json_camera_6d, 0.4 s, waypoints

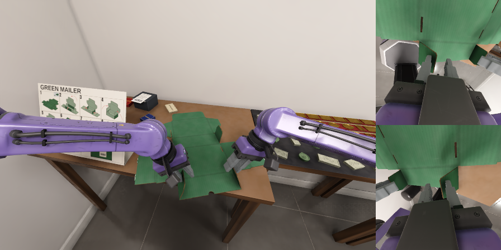R 158 149 482, -40 75 52, 90 22 37, 34. L -10 166 459, 40 66 63, 90 -41 -14, 33. Base. Camera 495, 0 -78 -63
{"right": {"position": [0.158, 0.149, 0.482], "rotation": [-0.166, -0.620, 0.767, 0.902, 0.218, 0.372], "gripper": 0.034}, "left": {"position": [-0.010, 0.166, 0.459], "rotation": [-0.169, -0.621, 0.765, 0.899, -0.415, -0.138], "gripper": 0.033}, "base": [0.000, 0.000, 0.000]}

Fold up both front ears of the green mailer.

{"right": {"position": [0.126, 0.182, 0.501], "rotation": [-0.165, -0.624, 0.764, 0.896, 0.229, 0.381], "gripper": 0.030}, "left": {"position": [0.022, 0.192, 0.486], "rotation": [-0.168, -0.623, 0.764, 0.893, -0.424, -0.149], "gripper": 0.030}, "base": [0.000, 0.000, 0.000]}
